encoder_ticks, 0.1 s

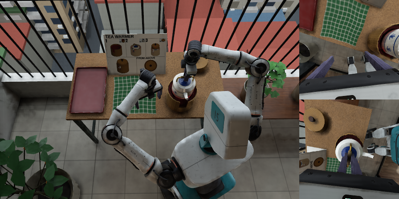R joints 136 24 -114 81 -50 94 -15, 462 -129 295, 1 0 -100, -91 41 0, 13. L joints 118 29 -94 91 -66 99 -117, 451 119 239, 0 0 -100, 0 -100 0, 128. Torso joints 269. Base. Camera -9 341 1335, 38 -19 -90, -46 -89 -1
3592,2319,756,2975,1485,3122,1875,13,3386,2377,978,3081,1301,3174,716,128,269,0,0,2048

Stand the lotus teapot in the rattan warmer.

3571,2334,745,3023,1465,3079,1893,0,3387,2378,978,3082,1301,3174,717,128,269,0,0,2048
